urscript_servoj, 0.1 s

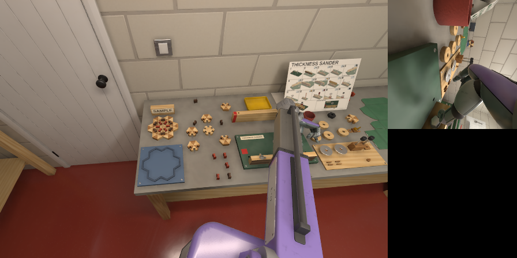R joints 2 77 256 -59 -96 43, 694 -196 62, -69 -40 -60, 50 -86 0, 48, tips 15 2 122, 15 93 122, 6 37 87, -8 31 78, -18 32 70. Torso joints 699. Base. Camera 27 196 831, 57 20 -80, 33 -94 0
servoj([0.0329, 1.3462, 0.256, -1.0258, -1.6789, 0.7432])
rq_move(124)
set_thumb([0.015, 0.002, 0.122])
set_index([0.015, 0.093, 0.122])
set_middle([0.006, 0.037, 0.087])
set_ring([-0.008, 0.031, 0.078])
set_little([-0.018, 0.032, 0.070])
set_torso([0.699])
set_base([0.000, 0.000, 0.0000])

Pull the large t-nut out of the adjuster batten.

servoj([0.0499, 1.3940, 0.209, -0.8634, -1.6131, 0.8866])
rq_move(162)
set_thumb([0.015, 0.012, 0.122])
set_index([0.015, 0.082, 0.123])
set_middle([0.006, 0.036, 0.087])
set_ring([-0.008, 0.032, 0.078])
set_little([-0.018, 0.032, 0.071])
set_base([0.000, 0.000, -0.0004])
